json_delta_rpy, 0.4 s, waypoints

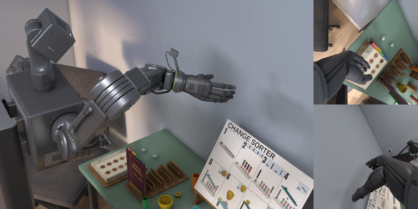R 509 -283 1395, 96 9 -27, 11 -99 5, 81, tips 13 -10 103, 18 89 104, 3 90 105, -11 90 102, -24 88 86. L 352 273 842, 17 -95 -27, -24 -30 92, 14, tips 12 -26 105, 20 -53 106, 6 -52 105, -9 -34 55, -18 -33 50. Base. Camera -261 -1368 2208, 38 74 -56, 89 -46 -2

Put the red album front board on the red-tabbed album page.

{"right": {"position": {"x": -0.3, "y": -0.2, "z": 0.0}}, "left": {"position": {"x": 1.2, "y": -22.0, "z": 17.4}, "rotation": {"roll": -9.4, "pitch": -15.0, "yaw": -3.2}, "grip": 0.18, "thumb": {"thumb_x": 0.2, "thumb_y": -0.4, "thumb_z": 0.0}, "index": {"index_x": 0.0, "index_y": -0.5, "index_z": 0.0}, "middle": {"middle_x": 0.0, "middle_y": -1.0, "middle_z": 0.0}, "ring": {"ring_x": -0.1, "ring_y": 0.0, "ring_z": -0.4}, "little": {"little_x": 0.3, "little_y": 0.0, "little_z": 0.0}}, "base": {"forward": -0.1, "left": 0.1, "turn_left": 0.0}}
